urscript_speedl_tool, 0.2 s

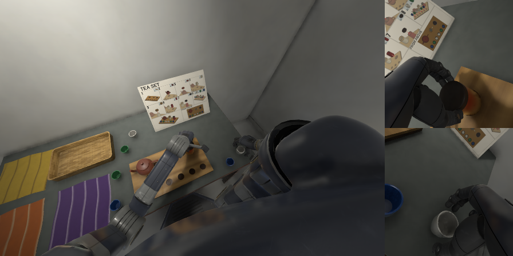R 285 703 317, 0 100 0, -57 0 82, 66, tips 15 6 125, 23 87 126, 6 87 125, -10 40 67, -22 39 60. L -18 640 317, -1 100 0, -18 0 -98, 48, tips 15 -15 124, 24 -78 125, 7 -78 125, -10 -43 56, -22 -42 51. Base. Head -25 56. Camera 740, 0 83 56, 100 0 0

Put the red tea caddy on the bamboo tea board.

speedl(in_tool([0.000, 0.000, 0.000, 0.00, 0.00, 0.00]), a=5) # right
rq_move(100) # right
set_thumb([-0.001, 0.022, 0.000]) # right
set_index([0.000, -0.017, 0.000]) # right
set_middle([0.000, -0.028, 0.000]) # right
set_ring([0.000, 0.000, 0.000]) # right
set_little([0.000, 0.000, 0.000]) # right
speedl(in_tool([0.000, 0.000, 0.000, 0.00, 0.00, 0.00]), a=5) # left
rq_move(164) # left
set_thumb([-0.010, 0.093, 0.015]) # left
set_index([0.005, -0.042, 0.008]) # left
set_middle([0.001, -0.043, 0.014]) # left
set_ring([0.000, 0.000, 0.000]) # left
set_little([0.000, 0.000, 0.000]) # left
set_base([0.000, 0.000, 0.00])
set_head([0.00, 0.00])
